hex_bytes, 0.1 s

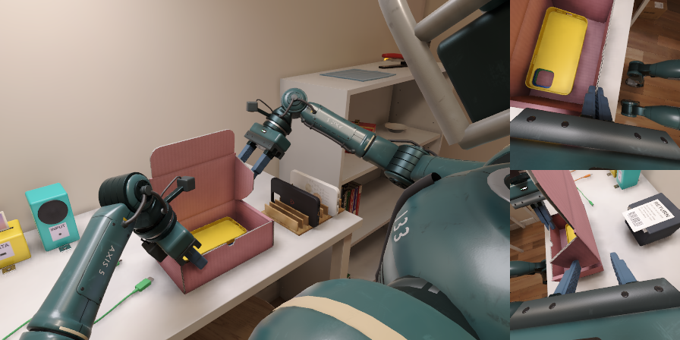R -36 342 738, -61 69 -39, -55 -2 84, 55. L -116 422 516, 40 86 32, 63 -1 -78, 2. Base. Camera 485, -1 42 91, 100 2 0

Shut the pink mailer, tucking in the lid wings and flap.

85C80A86184D80D7AF9B0800800800800800800FFF800800800
